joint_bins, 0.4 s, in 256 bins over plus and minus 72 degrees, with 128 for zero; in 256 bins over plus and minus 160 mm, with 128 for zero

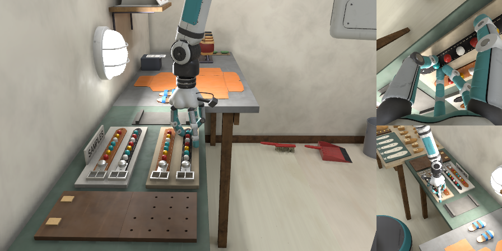R joints 2 66 98 0 16 -28, 550 -20 19, 0 0 -100, 90 43 0, 16, tips 0 -17 147, 90 -29 144, 7 14 147, -7 13 147, -90 -29 144. Torso joints 867. Base. Camera 134 798 437, 41 -82 -40, -90 -44 -1

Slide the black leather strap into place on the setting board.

128 128 128 128 128 128 84 128 107 133 140 125 120 140 144 132 116 144 132 114 123 118 128 128 128 128
